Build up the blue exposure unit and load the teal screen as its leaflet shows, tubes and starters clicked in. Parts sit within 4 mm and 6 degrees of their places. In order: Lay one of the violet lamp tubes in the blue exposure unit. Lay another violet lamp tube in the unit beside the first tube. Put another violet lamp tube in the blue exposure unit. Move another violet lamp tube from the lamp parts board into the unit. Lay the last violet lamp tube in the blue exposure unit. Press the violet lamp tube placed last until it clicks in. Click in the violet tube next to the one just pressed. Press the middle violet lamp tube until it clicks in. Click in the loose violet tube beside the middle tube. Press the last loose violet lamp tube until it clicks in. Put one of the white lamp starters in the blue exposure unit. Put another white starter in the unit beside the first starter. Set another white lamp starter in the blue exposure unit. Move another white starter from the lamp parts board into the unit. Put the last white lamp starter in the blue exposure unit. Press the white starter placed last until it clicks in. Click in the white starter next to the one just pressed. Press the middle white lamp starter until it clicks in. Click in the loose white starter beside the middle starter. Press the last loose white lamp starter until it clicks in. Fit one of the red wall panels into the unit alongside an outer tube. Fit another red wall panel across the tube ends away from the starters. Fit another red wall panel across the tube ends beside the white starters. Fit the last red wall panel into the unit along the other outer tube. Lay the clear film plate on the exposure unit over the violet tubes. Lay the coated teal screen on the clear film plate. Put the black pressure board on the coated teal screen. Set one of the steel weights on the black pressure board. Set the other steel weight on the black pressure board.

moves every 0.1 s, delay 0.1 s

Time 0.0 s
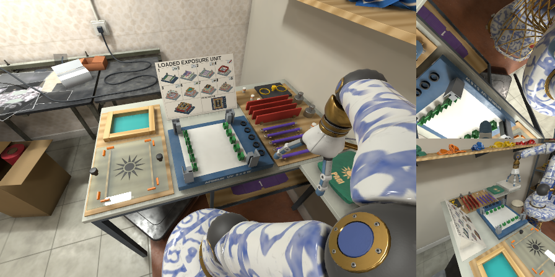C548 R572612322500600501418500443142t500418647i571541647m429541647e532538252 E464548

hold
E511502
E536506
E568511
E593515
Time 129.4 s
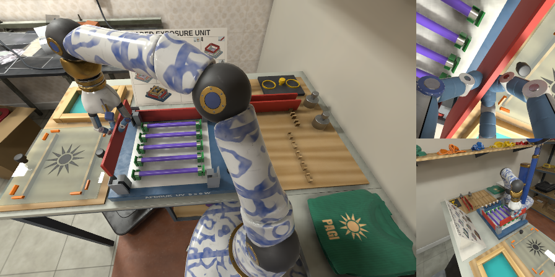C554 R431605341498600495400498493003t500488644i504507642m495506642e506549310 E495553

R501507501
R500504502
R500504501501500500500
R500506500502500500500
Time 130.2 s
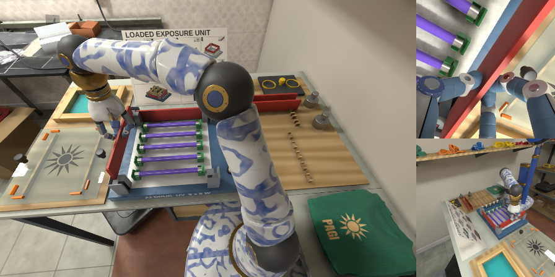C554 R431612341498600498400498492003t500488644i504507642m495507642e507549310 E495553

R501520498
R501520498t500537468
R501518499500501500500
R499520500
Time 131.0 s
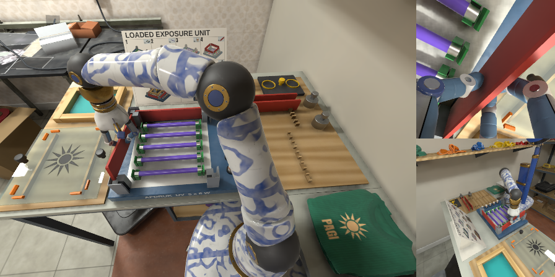C553 R431620341497600499400497492003t500490643i504508641m495508642e507549311 E495553

R500499500502500500500
R500488500504500500500
R500482501506500501500
R501481501506500501500t500536469
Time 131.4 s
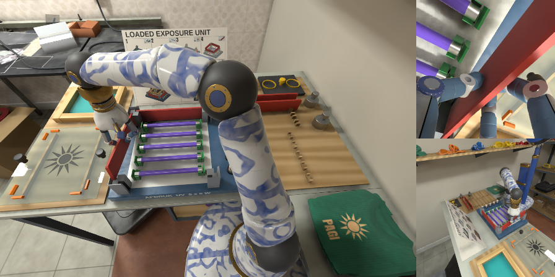C554 R432618341497600502400497492003t500490643i504508642m495508643e508548309 E495553

R500484501505500501500
R500485500505500501500
R500485500505500501500
R500486500505500501500
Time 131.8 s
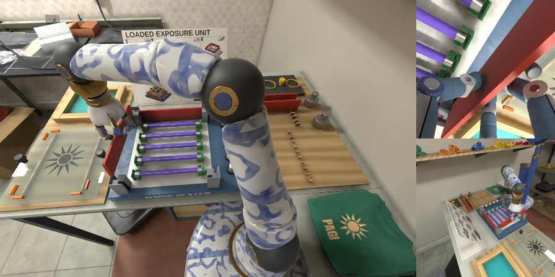C554 R432611342495599510400496491003t500490643i504508642m495508643e510545305 E495553

R500491501
hold
hold
hold
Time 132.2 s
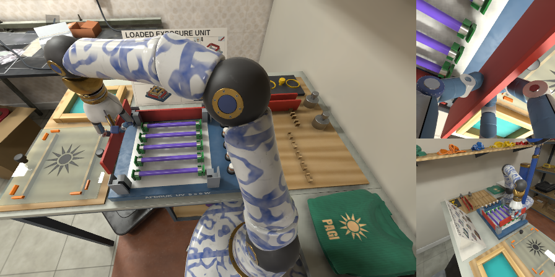C554 R432607342494599515400496491003t500490643i504508642m495508643e510543303 E495553

R501504498501500499500
R501508496502499498500
R500509497
R500509499
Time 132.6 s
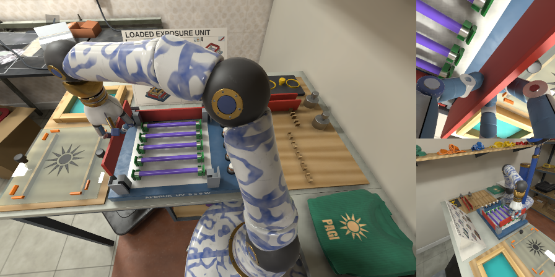C554 R432609341496599516400497491003t500490643i504508642m495508643e510543302 E495553

R501508500
R501505501501500500500
hold
R500500500
